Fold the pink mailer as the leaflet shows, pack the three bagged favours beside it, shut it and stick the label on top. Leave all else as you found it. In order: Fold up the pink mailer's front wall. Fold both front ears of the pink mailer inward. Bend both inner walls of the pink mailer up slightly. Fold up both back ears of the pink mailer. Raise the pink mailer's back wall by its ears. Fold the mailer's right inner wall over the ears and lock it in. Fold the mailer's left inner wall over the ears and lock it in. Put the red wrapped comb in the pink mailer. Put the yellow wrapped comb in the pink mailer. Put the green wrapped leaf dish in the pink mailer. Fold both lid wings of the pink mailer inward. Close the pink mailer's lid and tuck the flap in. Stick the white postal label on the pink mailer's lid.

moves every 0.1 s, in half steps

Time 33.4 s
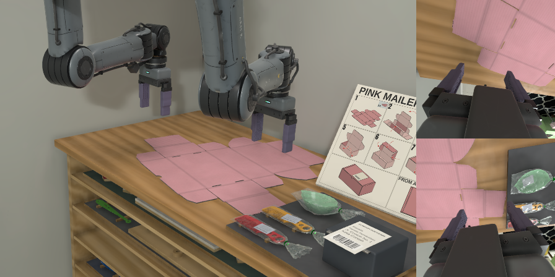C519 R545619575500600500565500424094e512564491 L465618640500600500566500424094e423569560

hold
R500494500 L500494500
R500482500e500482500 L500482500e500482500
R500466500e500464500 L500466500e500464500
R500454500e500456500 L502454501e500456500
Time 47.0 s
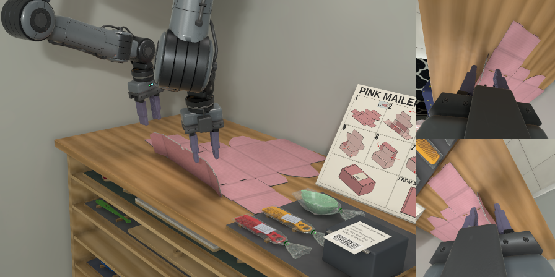C519 R504626566514599508403515480040e492548481 L463626639514599508566485573040e398544570

R529528508506470477493 L508534500516510482492
R526536505505478483500 L507540498510508488500
R514540508502492494486 L510540503503504497486
R510542509502498501500e493502510 L512540510
R509540507501500502466e497502512 L509536507500500500473
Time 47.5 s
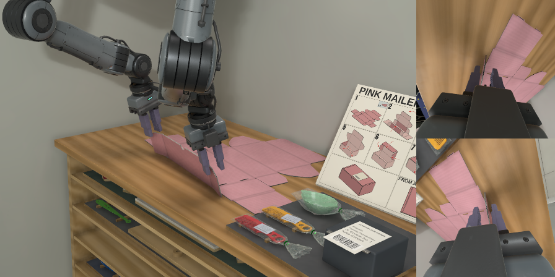C519 R510636569523596514410526467026e493549481 L465636640522596514568474568026e399545570

R506526500 L504522501
R501508502500500500500
R500502500
R500502500500496500500 L499500502502502501500
R506500502497484497500 L505500505504516501500
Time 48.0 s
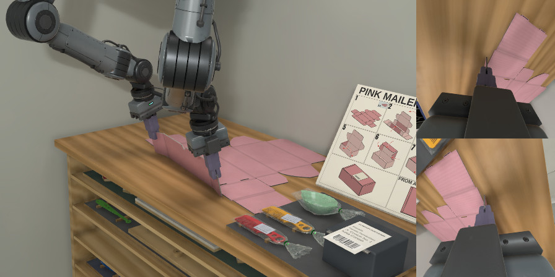C519 R511639569522596514410526466002e493549482 L466639641523596514569474568001e400545572

R513498506491468495500 L510498509507532504500
R520496512488448492500 L518494511512552510500
R522494517484432489500e567504504 L525492513516568511500e463508573
R523494523482422489500e575502513 L530492511518578511500
R519494528480418488500e570500517 L534492505520580512500
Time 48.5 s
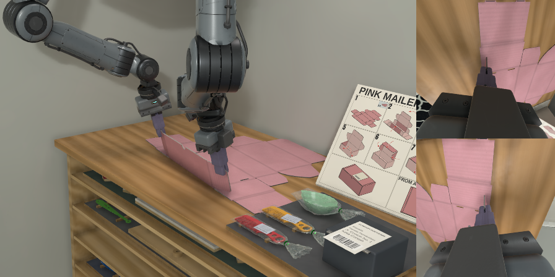C519 R516637573522596514441525423002e507549484 L471637644523596514595475520001e392547587

R514494531480416488500e564500524 L534494499520582512500
R509494534481416486500e558498529 L533494493520582512500
R503496534481416486500e554496536 L531494486520582512500
R499498535481418486500e549496539 L528496481520580512500
R492498535481416486500e544496542 L525498476518580511500
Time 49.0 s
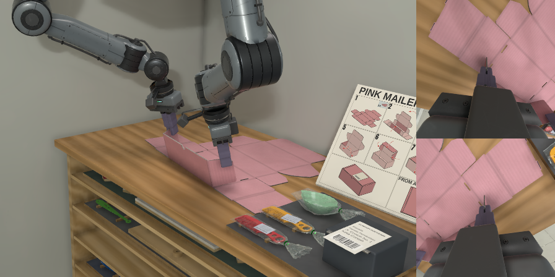C519 R518636582522596514518510402002e523549492 L480636642523596515581490442002e389546610

R486500534483416487500e541496545 L519498470517578513500
R481502532483414487500e539494546 L512500466519578514500
R477502529483414487500e535492547 L508502463517576513500
R473504524483416487500e531492546 L502504463517572513500
R472506519485420487500e529490545 L498504462517568513500
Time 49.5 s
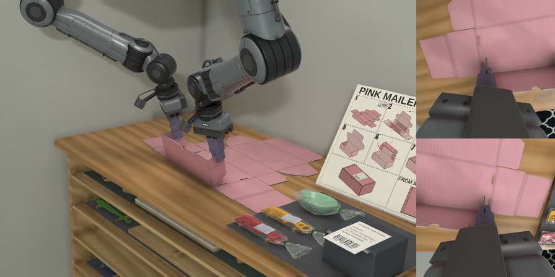C519 R514635589522596514579491440002e532547504 L484636634522596515527509404002e391542628

R472506513486424490500e526490542 L492506462515564513500
R471506508486428490500 L489506466515560513500
R474506505488434490500 L488506468514554510500
R477506502490440491500 L487506473512546510500
R480506498491450493500 L488506478510536509500
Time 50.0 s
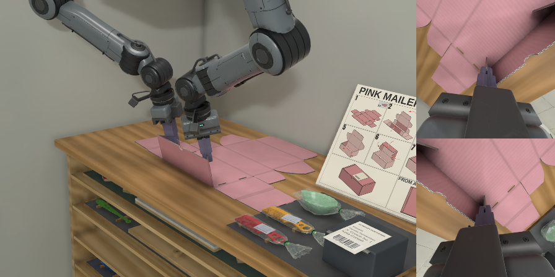C519 R506637591522596516597477506002e537545515 L481637625522596516468523408002e394539638

R486504498495466496500 L490504485507520506500
R501502502501502502500 L495500496498486499500
R515498504510538509500 L501498511491452495500
R529496506510564517500 L506496522482430497500
R538498506506578524500e454522458 L509498534477416502500
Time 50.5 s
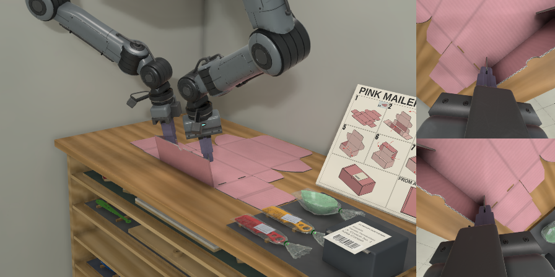C519 R508637592519597515598481499002e535546511 L480637625519597515485518403001e392540633

R543502502501586525500e439524464 L505500541476410506500
R542504497499588525500e433522473 L501502542478408506500
R540506492496588522500 L495506540481412509500
R532508488495578517522 L493506533485422510522
R519506491497548510500 L495504519492452508500
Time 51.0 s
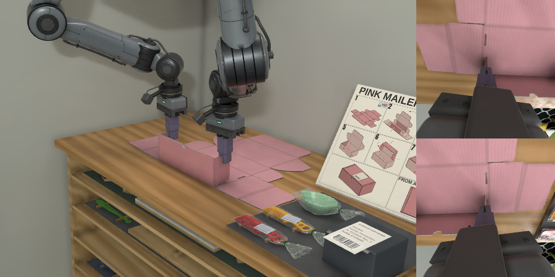C519 R518637590503600503572500430002e517552505 L479637636504600503560500420001e399550608

R507502498499518502500
R502502501 L499500502500496500500
hold
hold
R500492500500502500500 L500494500
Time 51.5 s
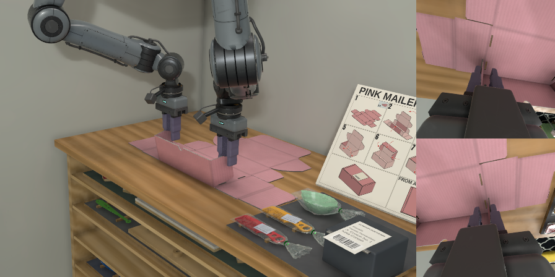C519 R519638590503600502566500425024e516552505 L479638636503600502566500425024e400550606

R500460500 L499462502500498500500
R505434495502504501509 L496434507500496500510
R530448475503502503500 L480448534496498499500
R556478455502500507520 L466478563492502498510
R571500447502498509500 L460500576490502497500
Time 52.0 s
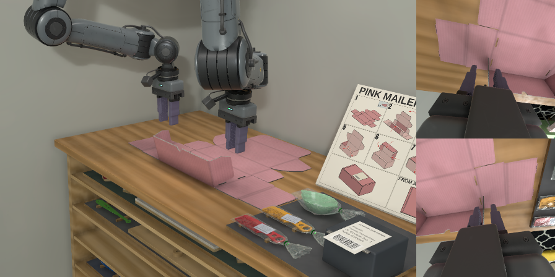C519 R526627585500600504565503424031e509552499 L475627644504600499566497425044e403551596

R571512447504498509517 L460510578490502497504
R564524449504500507500e506498487 L461522572
R557536452e526496482 L461536564496500499500
R550550454500500500500e535494479 L462550556
R543560456e539492480 L461560549
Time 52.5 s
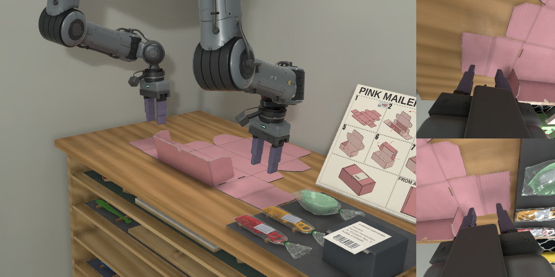C519 R543635571494600506565508425048e511552495 L464635662506600493566491425048e409552604

R539566457e540492484 L462566546
R534564462 L466564540
R519540476 L481538524
R507512491 L494512507
L500500500
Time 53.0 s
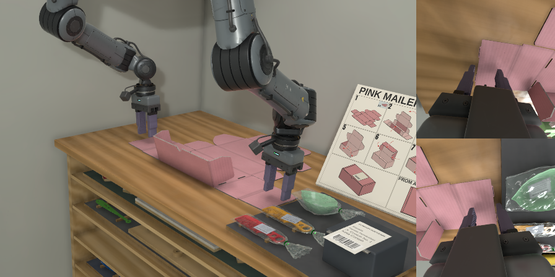C519 R550648564495600506565508425048e518550493 L457648670506600493566491425048e407550615

hold
hold
hold
L501500498
L502500499
hold
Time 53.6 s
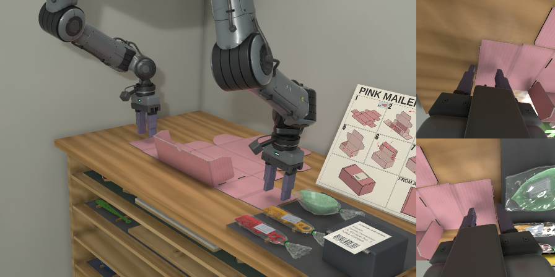C519 R550648564495600506565508425048e518550492 L457647670506600494566491425048e407550615

hold
hold
R497516503 L504518499500502500500
R495532505 L506532500
R497526503 L504526501
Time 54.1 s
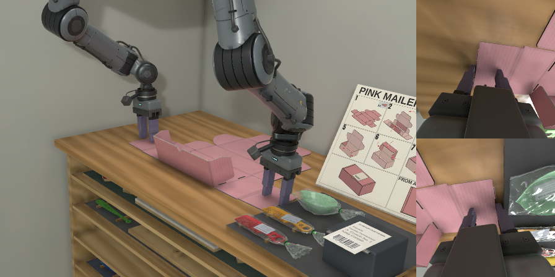C519 R549652564495600506565508425048e518550494 L458652670506600493565491425048e408550617

R496514505 L502514499
R489506511 L510506488
R482504520 L516504480
R483498518503500503500 L516500480
R483492516 L514492481
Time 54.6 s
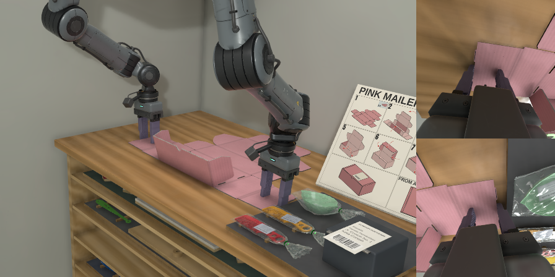C519 R549652565496600504565506424050e519551495 L459652670504600495566494425050e408550616

R484482518 L516482482495502496500
R484474520509498507500 L516478480491502493500
R481466522512498510500 L517474478490502491500
R479464523514500510500 L518470474488502490500
R478462525515500513500 L520466472485500487500
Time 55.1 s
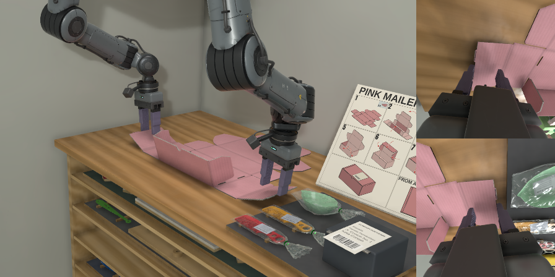C519 R548645566493599508564510424050e515551493 L460644669507599492565490425050e408551613

R475462528518498516500 L523466471482500484500
R473466530520498516500 L526470468480502484500
R470470533520498516500 L527474464482502484500
R468476535517500513500 L527480462483500485500
R470484533514500510500 L527486464487500488500
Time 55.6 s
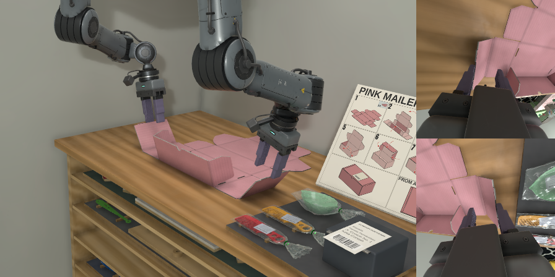C519 R543634572483596520562526426049e510552496 L464634663518596480563473427049e417552609

R477494525510498507500 L520496472
R486504515 L511506482
R498518499500498500500 L499518498500502500500
R511528484493498494500 L487528511507502506500
R517534476490500491500 L480536519512500510500
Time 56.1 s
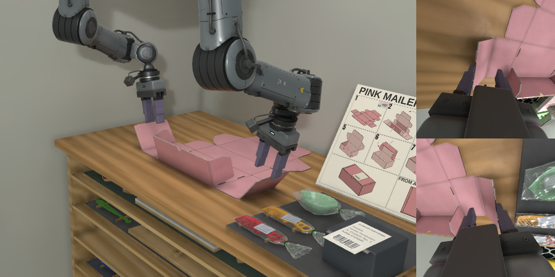C519 R544636570486598516563522426049e510552496 L463636665514598484564479426048e416552609

R523532477489500489500 L482534526514500510500
R542514497487498488500 L505514541514502510500
R564494524488500490500 L534494555512500510500
R567488558493500494500 L567488556507500506500
R552496575 L580496539
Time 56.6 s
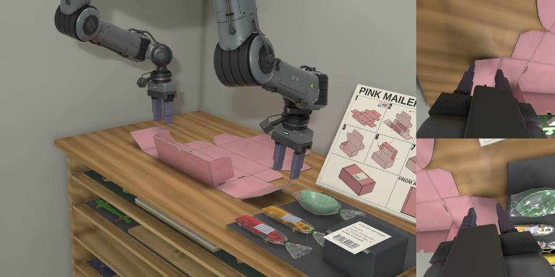C519 R556638574494600507565509424048e519551502 L469638676506600493565491424048e416551618

R535506576 L581506521
R517514573 L576514503
R489526568 L567526477
R468534564 L558534456
R456538560 L551538446
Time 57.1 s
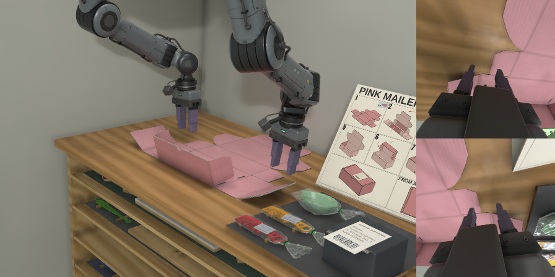C519 R557643594494600506565509425048e527548521 L489643674505600493565491424048e428549625

R457536557 L546536446
R474520534501500498500 L530522467
R491506510
hold
hold
hold
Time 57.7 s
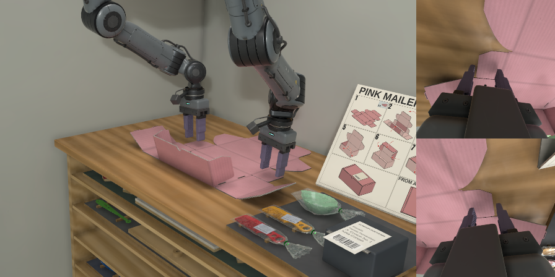C519 R551648602494600507565509425048e526546529 L496648667506600493565491424048e432549624

hold
R499514502 L502516501
R496528505 L504528499
R496524505 L504524499
R498514506 L503514497
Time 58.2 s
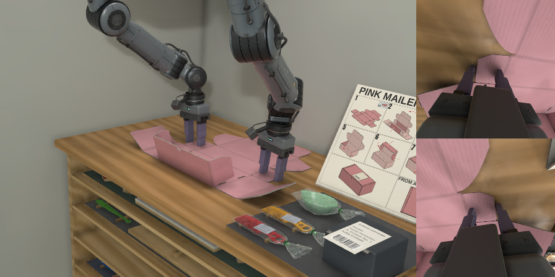C519 R551652603494600506565509424048e527545532 L496652667505600493565491424048e435548626

R491508510 L510506488
R484504518 L516506482
R483500518 L516500480
R486492513 L511494484
R486484515507500506500 L511486484495502495500
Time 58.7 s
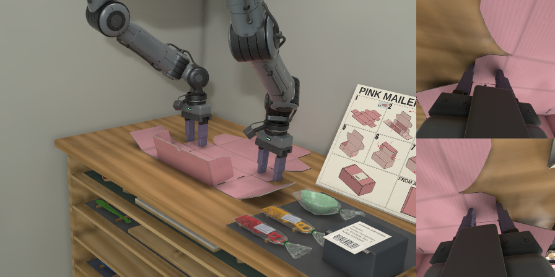C519 R550652604496600505565506424050e526545534 L497651666504600495565493425050e435548625

R487478517509500507500 L513480485493502494500
R486472519510498507500 L515476483491502493500
R484468518512498510500 L516472482490500491500
R481466522515500513500 L519470476487500488500
R478466525517500513500e491506487 L520468472483502485500
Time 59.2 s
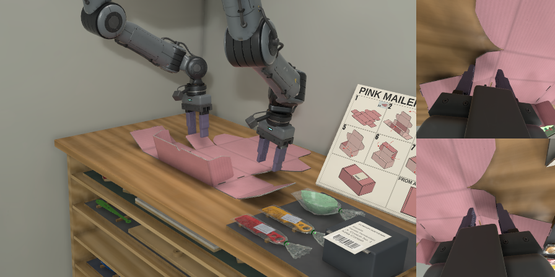C519 R549644605490599511563515424050e524547528 L499643664510599489565485425050e432549622

R475468530517498513500 L524470467483502485500
R472470534517498513500 L527474464485502487500
R466476540516500511500 L532482459487502488500
R463486544514500510500 L535490456488500490500
R460498545 L538500453490500491500
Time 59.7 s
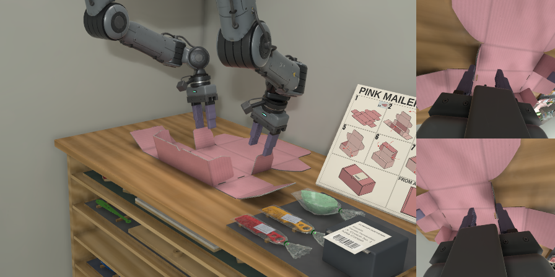C519 R542635614482596521562527426048e521548528 L505635657517597480563474427048e436550616

R463510542509498507500 L536510452492502492500
R467522536 L536522452492502492500
R476530527505500504500 L533532457491500493500
R478530527507500504500 L524542467
R477526529507500504500 L519532478497500495500
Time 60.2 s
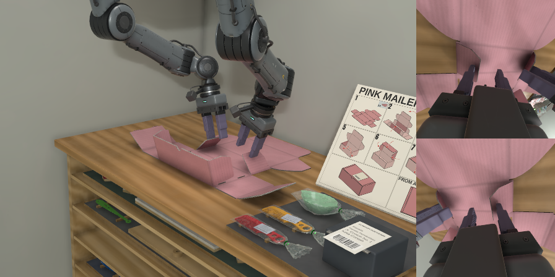C519 R534640622479595525561533428048e520546536 L513640647520595475562468428048e440550614

R484528520505500504500 L515528483495500495500
R489526511503500503500 L510526486
R494520507 L507518491499500498500
R497512503 L504512495
hold
